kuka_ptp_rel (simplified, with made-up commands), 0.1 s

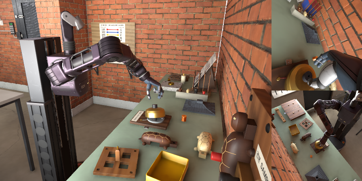R joints 118 15 -120 108 -114 63 -103, 517 14 130, 10 -24 -97, 94 35 1, 40, tips 13 13 104, 20 65 106, 5 66 105, -8 34 56, -18 33 50. Torso joints 594. Base. Camera 572 -950 506, -15 93 -33, 99 17 1

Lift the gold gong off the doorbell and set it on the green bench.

PTP_REL {A1 0.05, A2 -0.04, A3 0.02, A4 0.00, A5 0.34, A6 0.20, A7 0.04}
